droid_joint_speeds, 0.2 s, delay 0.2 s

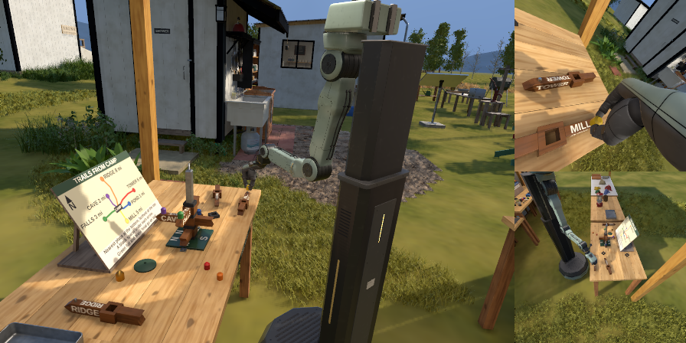R joints 5 3 91 3 -55 -4, 612 -13 90, 3 1 -100, 100 -2 3, 7, tips 21 38 148, 22 73 150, 8 54 76, -14 51 68. Torso joints 760. Base. Camera -691 957 740, 74 -58 -33, -61 -79 5

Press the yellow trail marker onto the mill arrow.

[0.04, 0.09, -0.12, -0.15, 0.02, 0.22, 1.00, 0.000, 0.000, 0.000, 0.000, 0.000, 0.000, 0.000, 0.000, 0.000, 0.000, 0.000, 0.000, 0.000, 0.000, 0.000, 0.00]
